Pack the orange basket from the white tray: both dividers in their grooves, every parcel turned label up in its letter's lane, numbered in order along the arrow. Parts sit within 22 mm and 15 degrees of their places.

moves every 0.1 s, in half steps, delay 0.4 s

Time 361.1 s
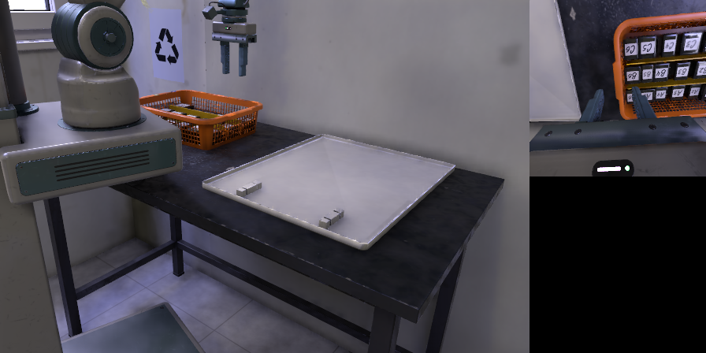C522 R481544536500600500417500556045e444427482

hold
hold
hold
hold
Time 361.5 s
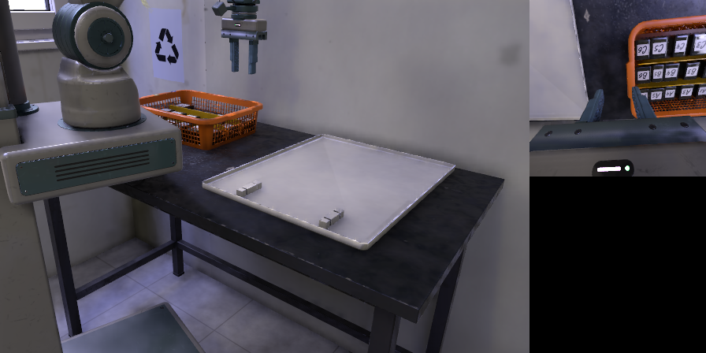C522 R486543532500600500418500557045e445427480

R500502500
hold
hold
hold
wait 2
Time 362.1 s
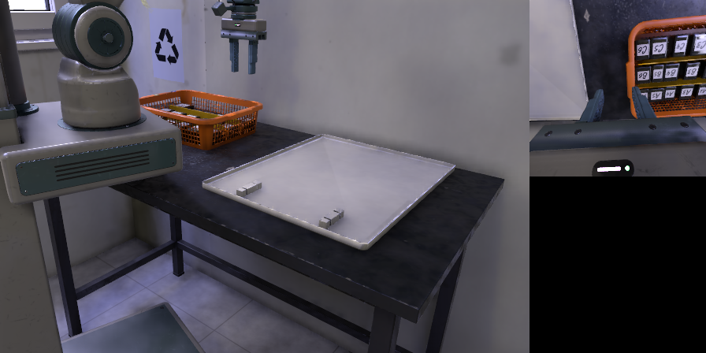C522 R486543532500600500418500557045e445427480

hold
hold
hold
hold
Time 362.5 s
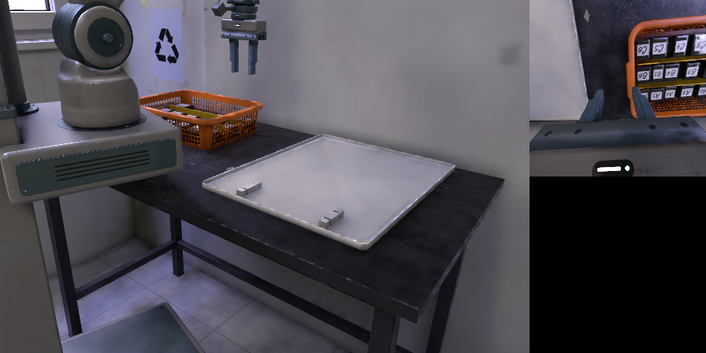C522 R486543532500600500418500557045e445427480

hold
hold
hold
hold
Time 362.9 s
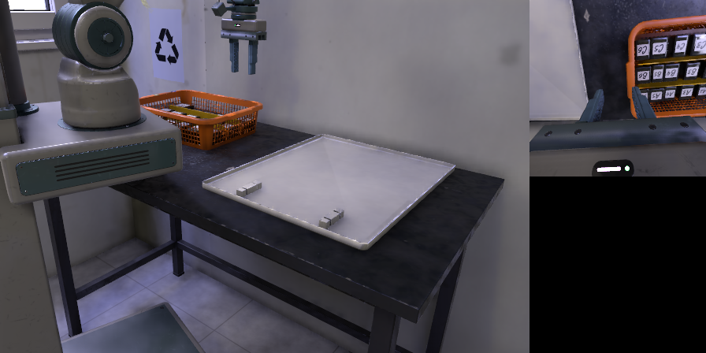C522 R486543532500600500418500557045e445427480

done
